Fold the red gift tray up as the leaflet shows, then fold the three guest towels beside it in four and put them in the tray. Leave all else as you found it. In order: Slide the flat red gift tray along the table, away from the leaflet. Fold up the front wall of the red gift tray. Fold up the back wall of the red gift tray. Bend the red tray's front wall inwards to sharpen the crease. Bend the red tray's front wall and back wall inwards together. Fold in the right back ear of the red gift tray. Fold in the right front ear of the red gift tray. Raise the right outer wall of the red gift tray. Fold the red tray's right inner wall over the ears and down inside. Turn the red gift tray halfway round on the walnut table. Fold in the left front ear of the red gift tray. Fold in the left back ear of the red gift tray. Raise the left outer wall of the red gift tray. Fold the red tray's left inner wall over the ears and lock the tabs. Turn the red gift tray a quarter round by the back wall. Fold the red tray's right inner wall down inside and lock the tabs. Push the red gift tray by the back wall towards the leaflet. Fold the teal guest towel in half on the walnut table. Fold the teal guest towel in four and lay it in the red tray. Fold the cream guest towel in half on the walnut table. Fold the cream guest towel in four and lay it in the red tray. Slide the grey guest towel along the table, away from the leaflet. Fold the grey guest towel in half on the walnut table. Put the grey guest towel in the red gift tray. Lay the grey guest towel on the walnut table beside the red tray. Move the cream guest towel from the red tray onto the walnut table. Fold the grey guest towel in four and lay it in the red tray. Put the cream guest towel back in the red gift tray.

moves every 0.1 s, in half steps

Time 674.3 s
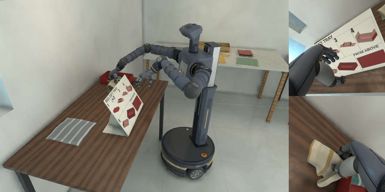C531 R422713673501600500402501522009t516538623i521562626m503561625r487556622l472557609e501650725 L493671566490599500599510499052t515487624i521420625m504420626r487419622l473417610e561646497

R503446509500482506500
R504446510500480506500
R507450513501480504500
R507452513500480506500
R508456514501476504500
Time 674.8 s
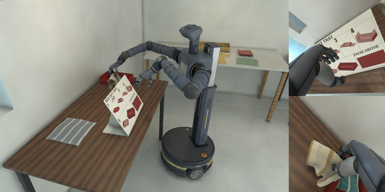C531 R423700675496600500400496504009t517538623i521562626m503561625r487556622l472557609e507647732 L493670566490599500599510499052t515487624i521420625m504420626r487419622l473417610e561647497

R509460519500474503500
R510460523499472501500
R516464529500472500500e529490531
R519466532500470500500e534490534
R523468533500470500500
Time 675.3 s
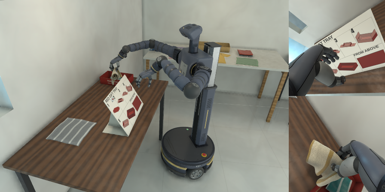C531 R426689682495600499403494478008t518538623i521562626m503561625r487556622l472557609e514645740 L493670566490599500599510499052t515487624i521420625m504420626r487419622l473417610e561646497

R525470539500472500500
R524472538500474500500
R515484525500482500500
R505494509
hold
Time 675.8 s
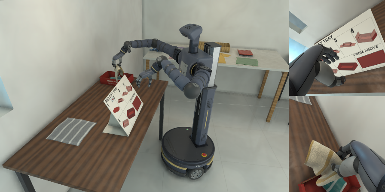C531 R431684689495600498408494461008t518538623i521562626m503561625r487556622l472557609e521645746 L493670566490599500599510499052t515487624i521420625m504420626r487419622l473417610e561646497

hold
hold
hold
hold
hold
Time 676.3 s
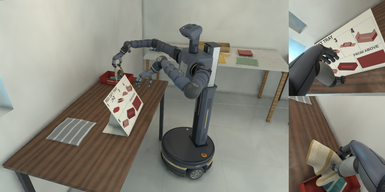C531 R431684689495600498408494461008t518538623i521562626m503561625r487556622l472557609e521645746 L493670566490599500599510499052t515487624i521420625m504420626r487419622l473417610e561646497

hold
hold
hold
hold
hold
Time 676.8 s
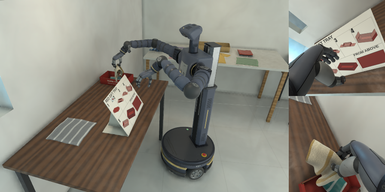C531 R431684689495600498408494461008t518538623i521562626m503561625r487556622l472557609e521645746 L493670566490599500599510499052t515487624i521420625m504420626r487419622l473417610e561646497

hold
hold
hold
hold
hold
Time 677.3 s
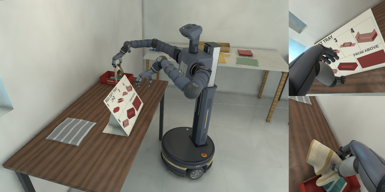C531 R431684689495600498408494461008t518538623i521562626m503561625r487556622l472557609e521645746 L493670566490599500599510499052t515487624i521420625m504420626r487419622l473417610e561646497

R478506488500514500500
R453512476500526503500
R443516468498532504500
R449516471500534506500
R456518476500534506500
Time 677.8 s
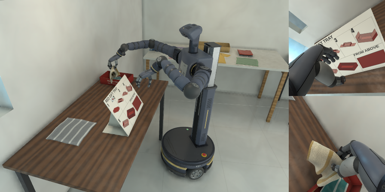C531 R420687683493600499402492482008t517538623i521562626m503561625r487556622l472557609e512645738 L493670566490599500599510499052t515487624i521420625m504420626r487419622l473417610e561646497

R461518479500532506500
R467518482500528506500e472492464
R471520483500524503500e473498465
R475522485500522503500m501496499e476504468
R478526488500520503500e476508468
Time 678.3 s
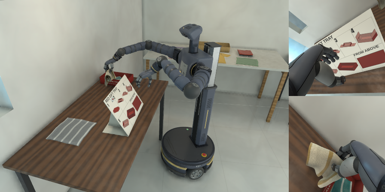C531 R412692679490599501401490505008t516538623i521562626m503561625r487556622l472557609e504645728 L493670566490599500599510499052t515487624i521420625m504420626r487419622l473417610e561646497

R481528491501518504500e480510472
R481528491500518503500e481508471
R485528490500518503500
R488524492503516503500
R493522493501514501500
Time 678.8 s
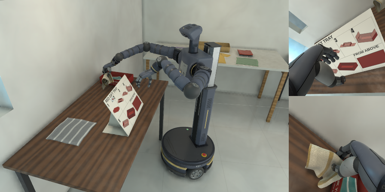C531 R406700676487599504404487523009t515538623i521562626m504562626r487556622l472557609e499647720 L493670566490599500599510499052t515487624i521420625m504420626r487419622l473417610e561646497

R499520493500512500500
R509518492499508499500
R517516492499502496500
R526514492497500494500
R530514491497500494500
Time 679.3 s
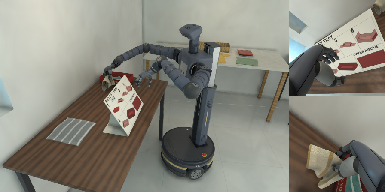C531 R409705674490599503405490529009t515538623i521562625m504562626r487556622l472557609e498649719 L493670566490599500599510499052t515487624i521420625m504420626r487419622l473417610e561646497

R530514491499500493500
R526514492497500491500
R524516494496500487500
R521516494495500486500
R521516494495500483500
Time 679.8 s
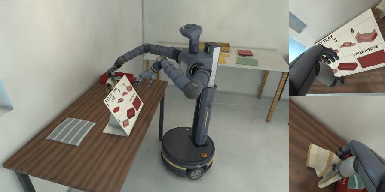C531 R417709672499600500404499529009t515537623i521561625m504561625r487556622l472557609e499650721 L493670566490599500599510499052t515487624i521420625m504420626r487419622l473417610e561646497

R520516495495500483500
R519516494495500483500
R517516495495500483500
R517516495495500483500
R517516495495500483500e495500491
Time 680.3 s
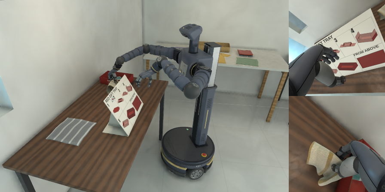C531 R422714670515599496406516529009t515537624i521561625m504561625r487556622l472557609e498651719 L493670566490599500599510499052t515487624i521420625m504420626r487419622l473417610e561646497

R516514494494500481500e496496490
R514514495494500481500e495504491
R514514495494500481500
R513514496494500479500
R511518498494500479500
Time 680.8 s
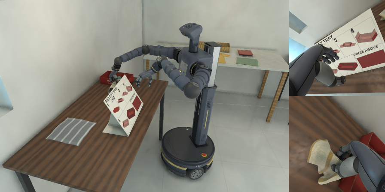C531 R427718669533594490410534527009t515536624i521560625m504560625r487556622l472557609e497653717 L493670566490599500599510499052t515487624i521420625m504420626r487419622l473417610e562645497

R507514499495500483500
R504516499496500490500
R500516500
R499516501500500503500
R499518501503500506500
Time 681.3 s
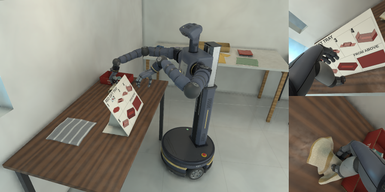C531 R428722669540591488413541526009t515536624i521560625m504560625r487556622l472557609e496655714 L493670566490599500599510499052t515487624i521420625m504420626r487419622l473417610e562645497

R496520501504500507500
R496518501503500509500
R496516501501500507500
R497516503501500507500
R497516503505500512500
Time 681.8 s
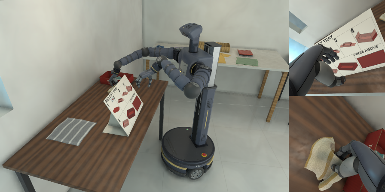C531 R427727669533594490410535527009t515536624i521560625m504560625r487556622l472557609e497657715 L493670566490599500599510499052t515487624i521420625m504420626r487419622l473417610e562645497

R497516503506500516500
R497514500505500517500
R497512500504500519500e504496513
R497514503506500519500
R497514503505500517500
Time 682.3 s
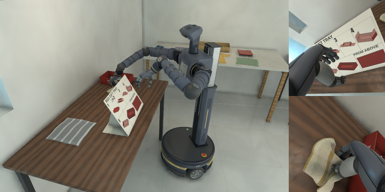C531 R425730669518598495406519528009t515537623i521561625m504560625r487556622l472557609e498657718 L493671566490599500599510499052t515487624i521420625m504420626r487419622l473417610e561647497

R497510503502500511500
R500512503
hold
hold
R493510504
